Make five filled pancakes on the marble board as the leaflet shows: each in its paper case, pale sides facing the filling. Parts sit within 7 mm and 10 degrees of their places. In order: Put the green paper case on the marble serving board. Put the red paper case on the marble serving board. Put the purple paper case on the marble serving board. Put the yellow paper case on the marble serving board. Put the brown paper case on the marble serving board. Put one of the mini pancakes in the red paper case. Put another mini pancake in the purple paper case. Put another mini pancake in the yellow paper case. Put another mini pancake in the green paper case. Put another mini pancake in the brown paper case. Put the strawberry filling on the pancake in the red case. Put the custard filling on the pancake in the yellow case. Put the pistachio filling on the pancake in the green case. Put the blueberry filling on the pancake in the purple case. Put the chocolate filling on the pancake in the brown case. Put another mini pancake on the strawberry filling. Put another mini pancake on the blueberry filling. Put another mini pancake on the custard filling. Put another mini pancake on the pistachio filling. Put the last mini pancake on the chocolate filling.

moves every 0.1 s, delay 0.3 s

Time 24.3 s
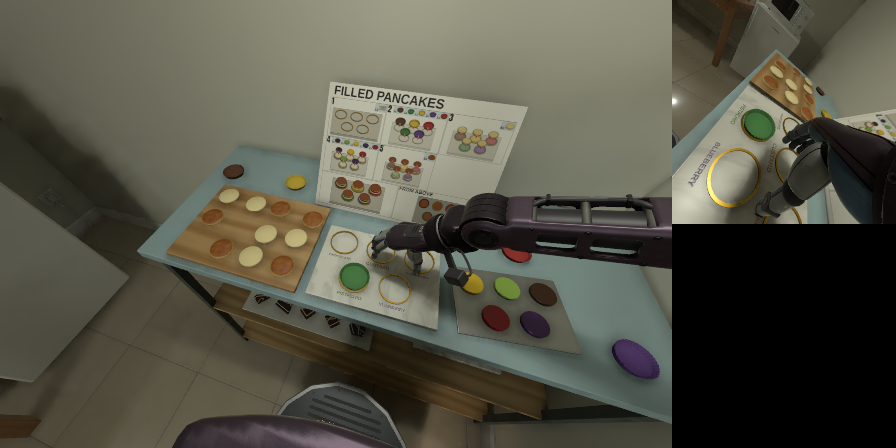C550 R534611317499600500413499550074t512496604i518583605m503582606r490583603l477580590e604540271

R557500508500502499500
R558500509500502499500
R557499510500502499500
R557499511500503500500e502505495
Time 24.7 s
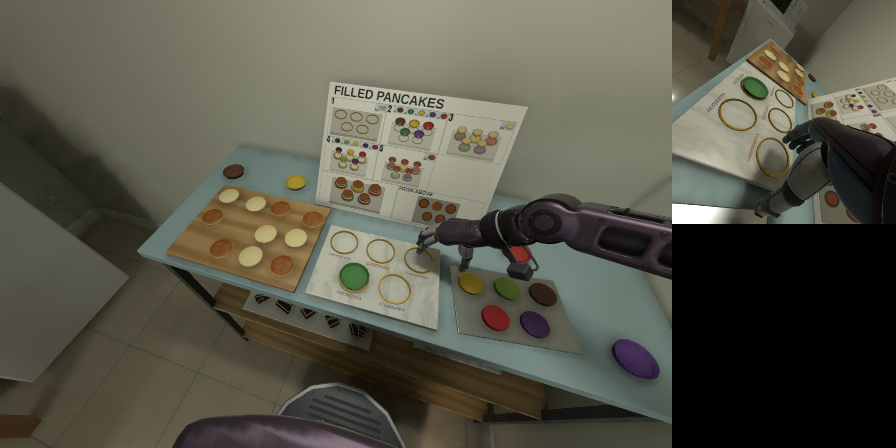C550 R558611320499600500415499553074t512496604i518583605m503582606r490583603l477580590e612545257

R556500513
R555502516500502499500
R549506516500502499500
R538511514500502499500
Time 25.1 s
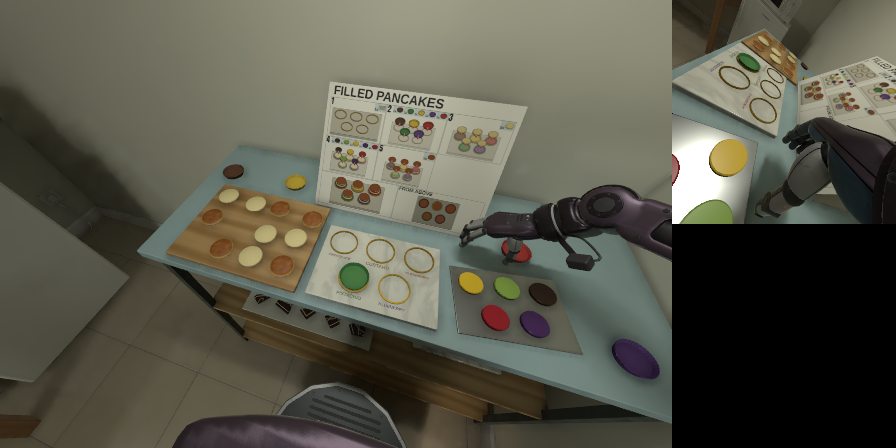C550 R582611324499600500417499556074t512496604i518583605m503582606r490583603l477580590e614549251

R525514510
R514514506
R506511503
R502507501500501499500
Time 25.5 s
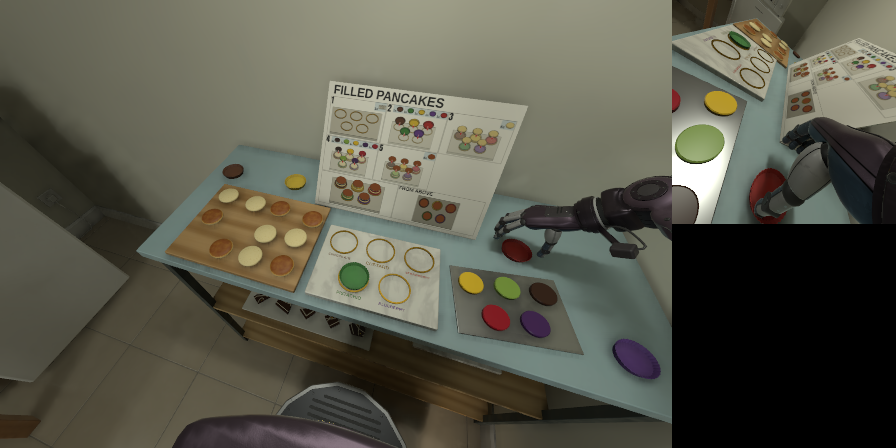C550 R603613330499600500418499558074t512496604i518583605m503582606r490583603l477580590e612553256

R500503500
hold
hold
R499503500
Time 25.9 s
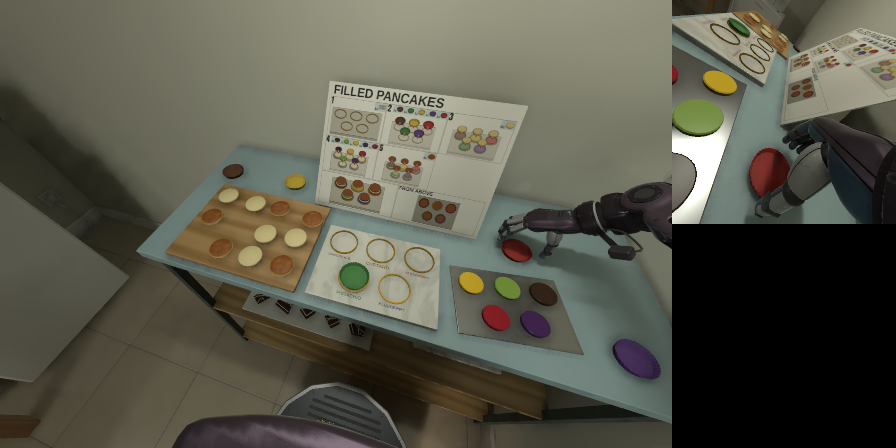C550 R607618332499600500419499558074t512496604i518583605m503582606r490583603l477580590e611556260

R499507500
R498509499
R498509499
R499507499
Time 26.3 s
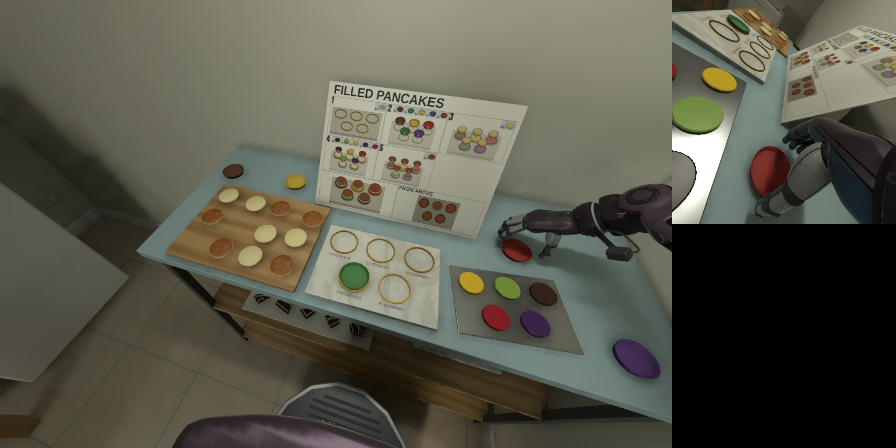C550 R607619333500600500419500559074t512496604i518583605m503582606r490583603l477580590e611557260

R499504500
hold
hold
R499500499
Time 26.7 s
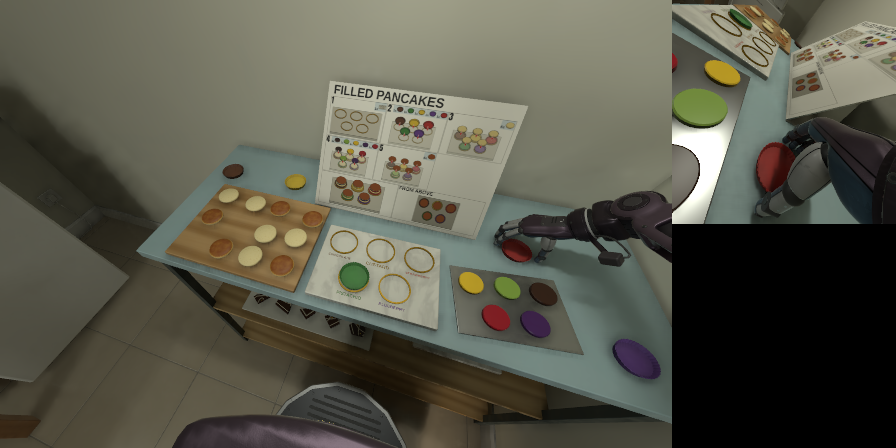C550 R607623332500600500419500559074t512496604i518583605m503582606r490583603l477580590e610559261

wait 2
Rt500506500i500495500m500496500r500496500l499496502
hold
Rt500505500i500495500m500495500
Rt500504500i500496500m500495500r500496500l500499500
Rm500495500
Ri500499500m500499500r500497500
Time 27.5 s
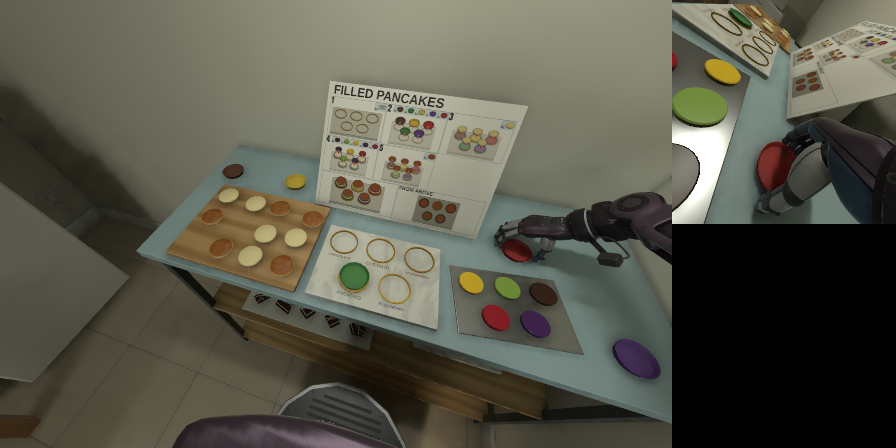C550 R607623332500600500419500559067t513500604i518579605m503581605r490580603l477577591e610559261

Rt500506500i500498500m500499500r500495500l500501500
Rl500500499
R498499500i500497500m500499500r500496500l500499500
R498498500i500496500m500498500l500498500
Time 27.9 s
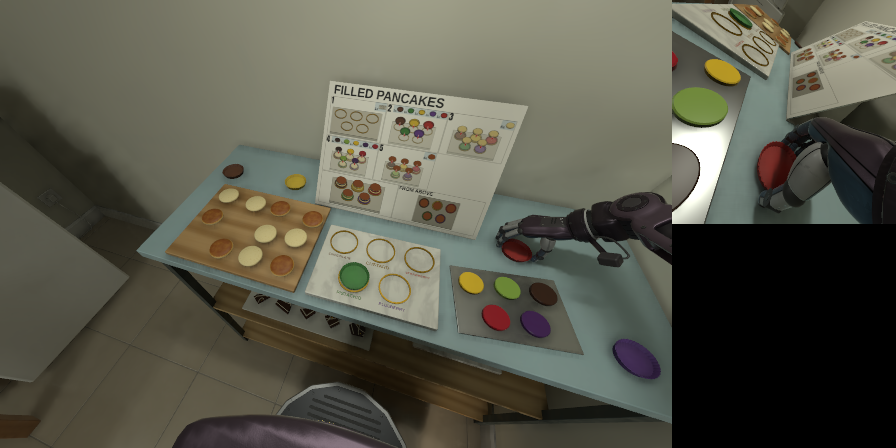C550 R607623332500600500419500559061t512503604i518576605m503577605r490576603l477573592e610559261

R499496500m500498500r500498500
R499493499t501502500i500497500m500499500
R499491499i500498500
R499490499t500502500e501492501
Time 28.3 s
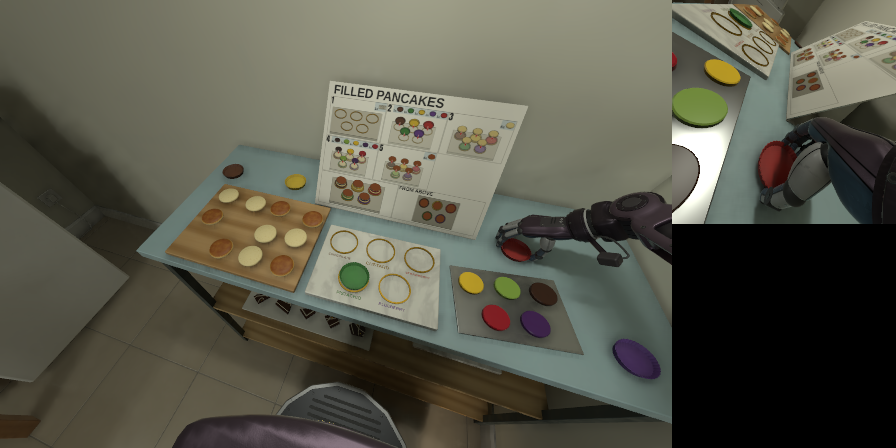C550 R607623332500600500419500559058t512505604i518575605m503576605r490571603l477573592e610559261

R499492499t500502500
hold
Ri500499500
R499499500t500501500
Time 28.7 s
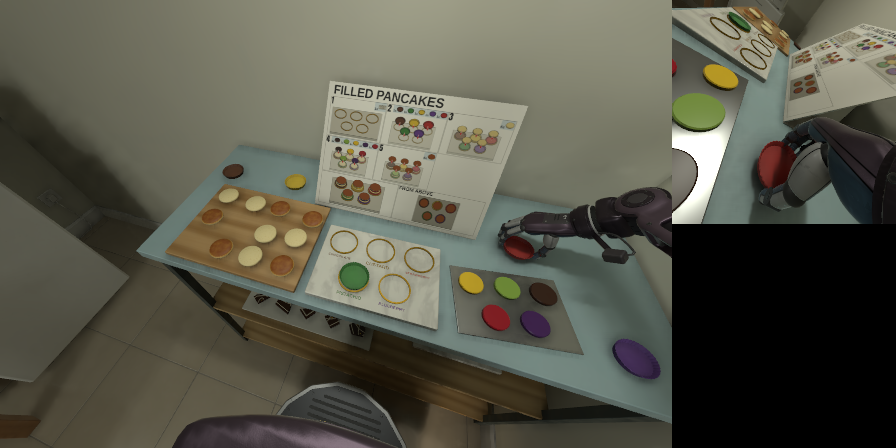C550 R607620332500600500419500559058t513505604i518575605m503576605r490570603l477572592e610557260

hold
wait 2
R495494497
R490489494
R480487489
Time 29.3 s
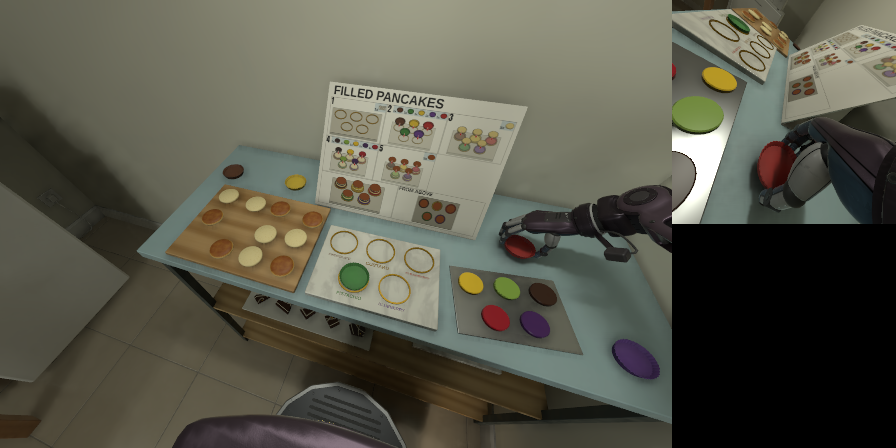C550 R607620332500600500419500559059t513504604i518575605m503576605r490570603l477572592e610556260

R470490486
R461493485
R454496486
R450499489e501491494
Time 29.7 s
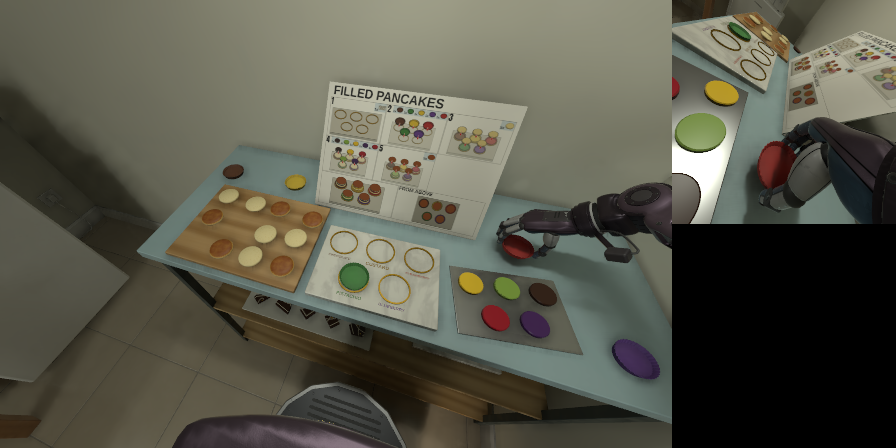C550 R602616330500600500419500559059t513504604i518575605m503576605r490570603l477572592e612554257

R448499493
R448499496
R449500499
R449500501e491491521
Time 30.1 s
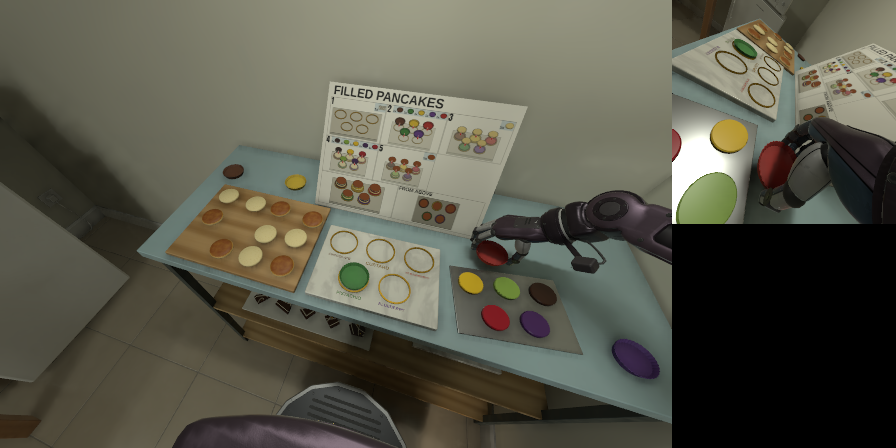C550 R583615325500600500419500559059t513504604i518575605m503576605r490570603l477572592e614550251

R450500502e488488525
R456501502e487488524
R464503501
R474505500
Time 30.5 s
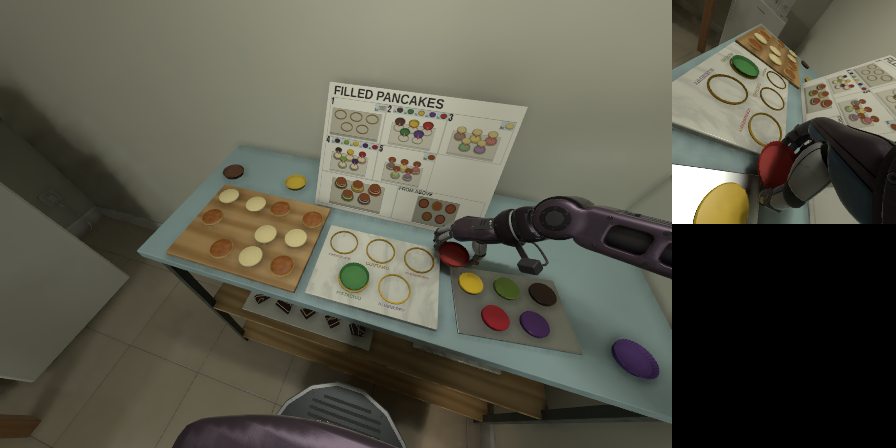C550 R562615324500600500419500559059t513504604i518575605m503576605r490570603l477572592e612547257

R483507500e496504508
R492508500e498509505
R497507500e501508500
R499504500e502506498
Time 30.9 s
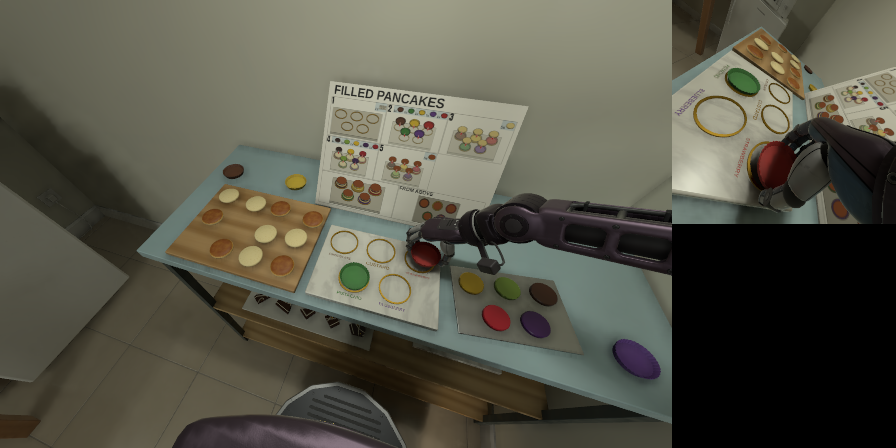C550 R549616325500600500419500559059t513504604i518575605m503576605r490570603l477572592e607543266

R499503499
hold
hold
hold
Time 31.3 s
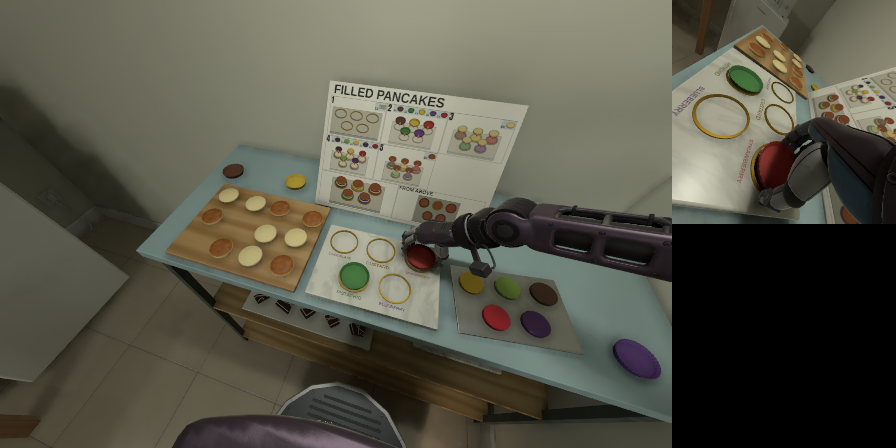C550 R548619325500600500419500559059t513504604i518575605m503576605r490570603l477572592e606546268

hold
R500500499
hold
R499499499
R498499499
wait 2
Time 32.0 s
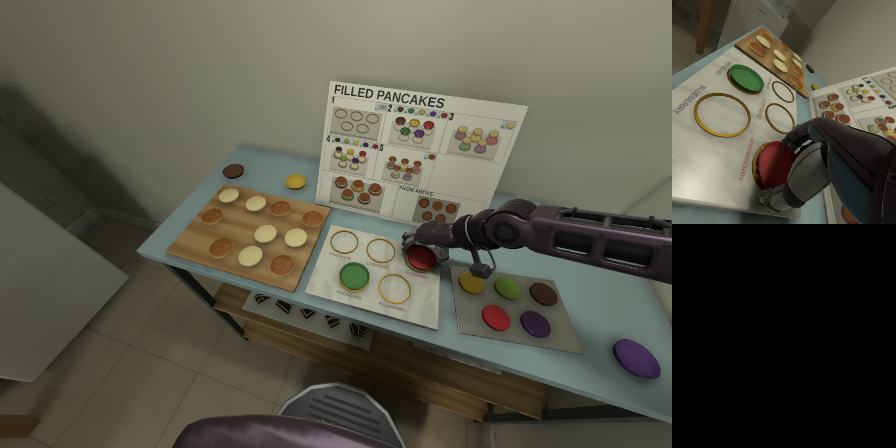C550 R549619325500600500419500559059t513504604i518575605m503576605r490570603l477572592e607546267

Rt500501500i500499500
Rt499500500i500499500
Rt500498500i500502500m500502500r500502500l500502500
Rt500496500i500505500m500505500r500505500
Rt500491500i500509500m500508500r500512500l500507498
Rt500493500i500506500m500505500r500511500l500509497
hold
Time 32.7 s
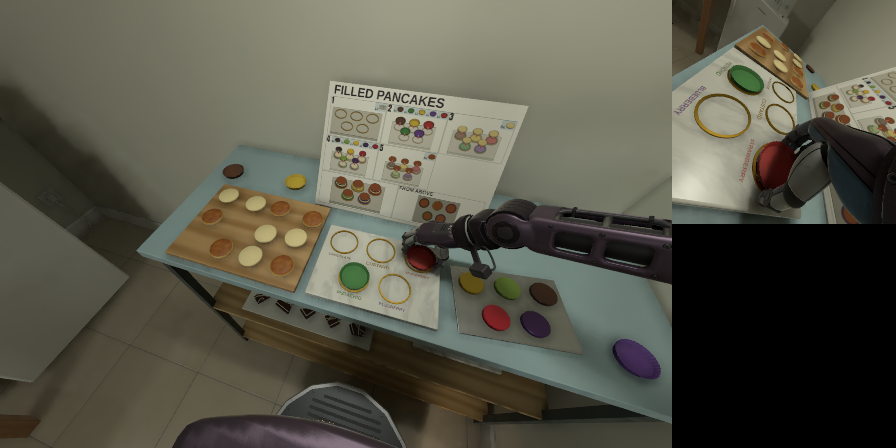C550 R548619325500600500419500559060t512503604i518576605m503576605r490570603l477572592e607546267

hold
R499498499i500499500
R499497499t500501500
R499494500
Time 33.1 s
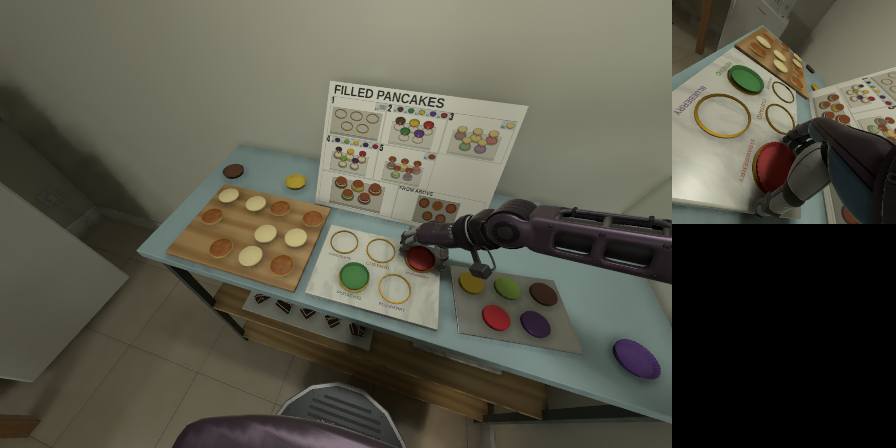C550 R548619325500600500419500559075t512495604i518583605m503583605r490583603l477581589e607546267

R499490500
R504486497500502500500
R513483491500505500500
R526485483500511500500
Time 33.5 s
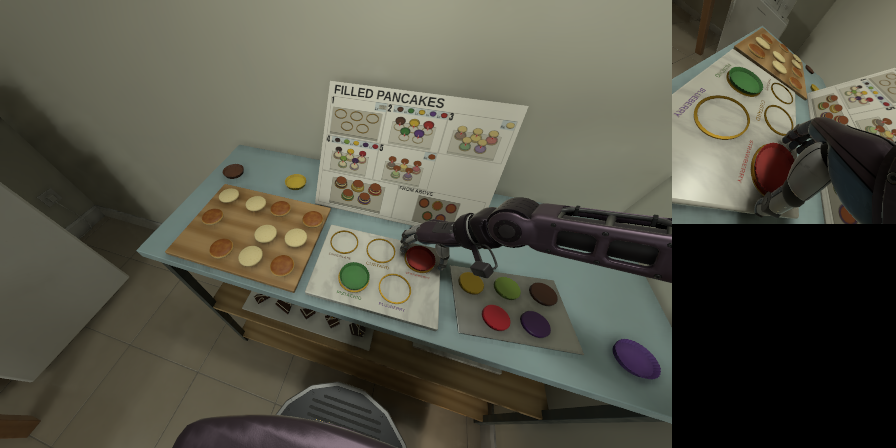C550 R548618325500600500419500559074t512496604i518582605m503583605r490583603l477581589e607546267

R539490476500516500500
R547496472500519500500
R550498471500520500500
R549500471499520499500
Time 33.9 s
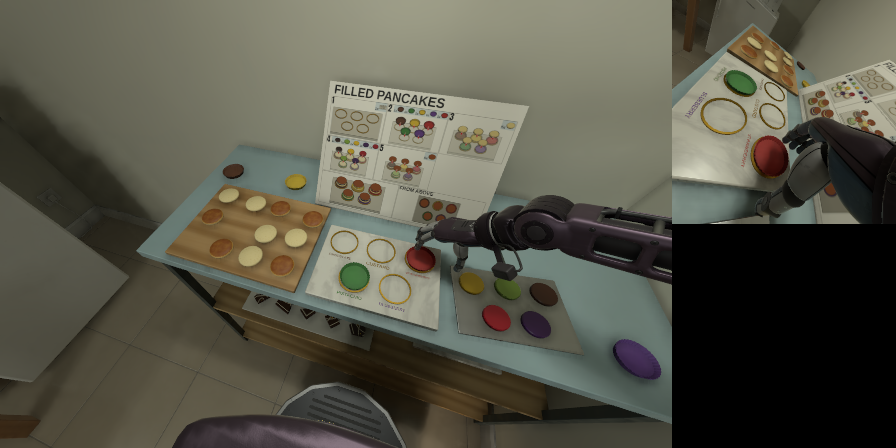C550 R556612320500600500426500567074t512496604i518582605m503583605r490583603l477581589e611543259

R549500471499520499500
R549500471499520500500
R550500471500520500500
R550500471500520499500
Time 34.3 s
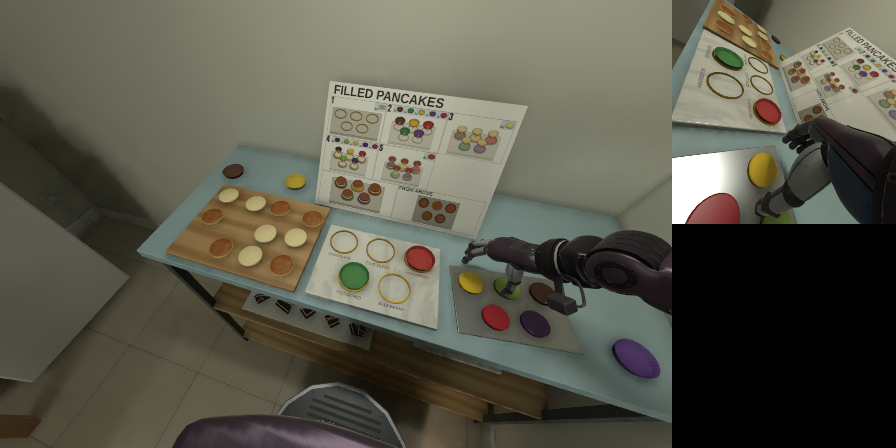C550 R577611308500600500448500585074t512496604i518582605m503583605r490583603l477581589e618546236

R551500471499521499500
R550499471499521499500
R550500471499520499500
R550501471500520499500
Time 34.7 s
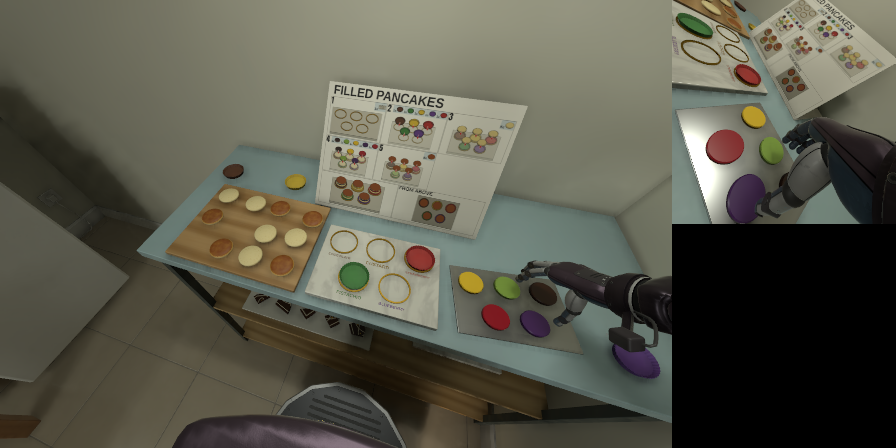C550 R598611297499600501474499597074t512496604i518582605m503583605r490583603l477581589e617553213

R550502472500520500500
R546506475499518500500
R536511480499515499500
R525514486500510499500
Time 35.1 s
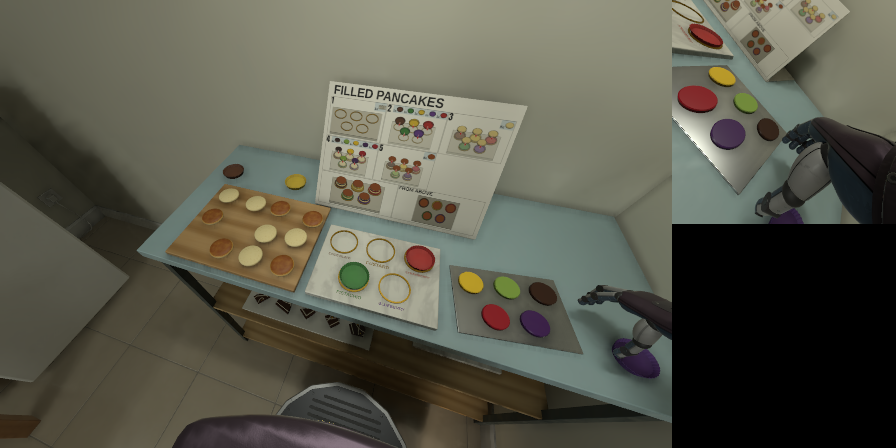C550 R619611285500600501504499600074t512496604i518582605m503583605r490583603l477581589e613558197

R514513493500506499500
R506511497
R501507499
R500503500500500500500
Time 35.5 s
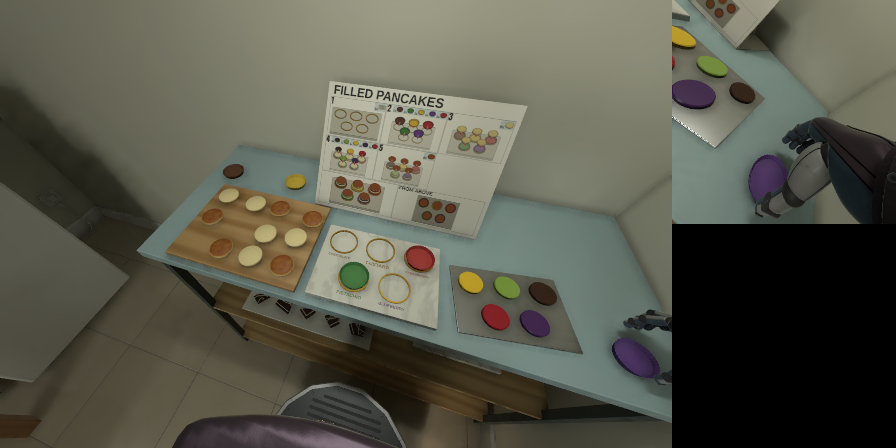C550 R633616277500600500522500598074t512496604i518582605m503583605r490583603l477581589e610560192

R499501501
hold
hold
hold
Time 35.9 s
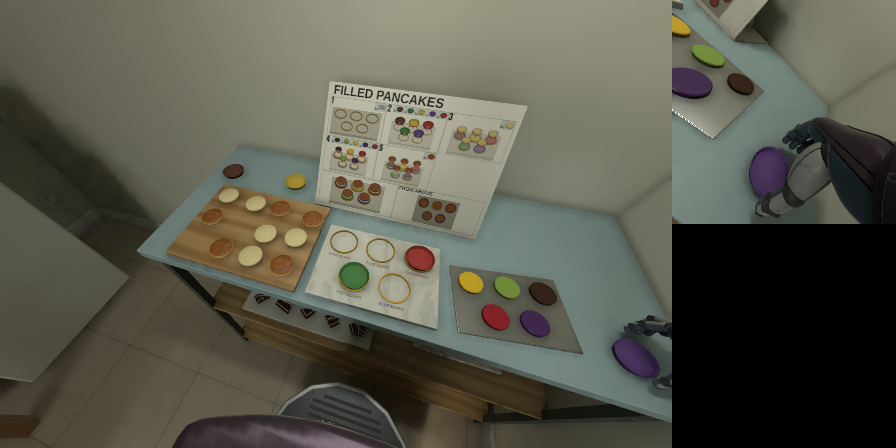C550 R634619276500600500524500597074t512496604i518582605m503583605r490583603l477581589e610560192

hold
hold
R499499501
hold
hold
R499500501
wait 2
R499503500
R499507500
R499509500
R499509501
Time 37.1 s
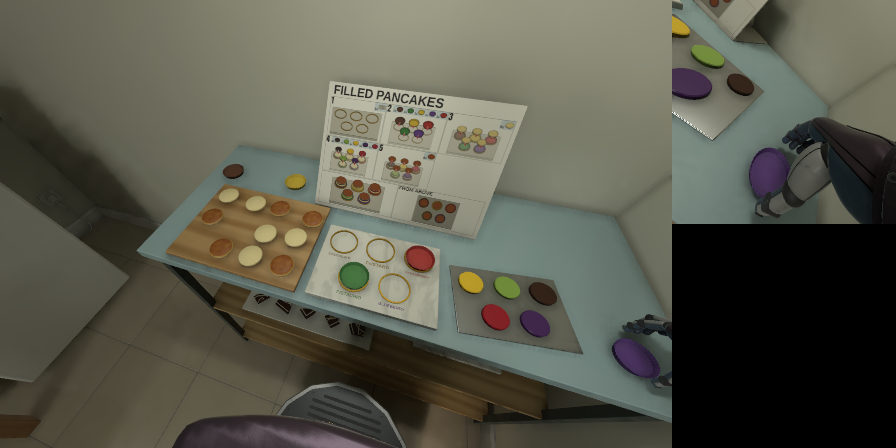C550 R634619277500600500524500597074t512496604i518582605m503583605r490583603l477581589e610559192

R498507501
R499504500
R499502500
hold
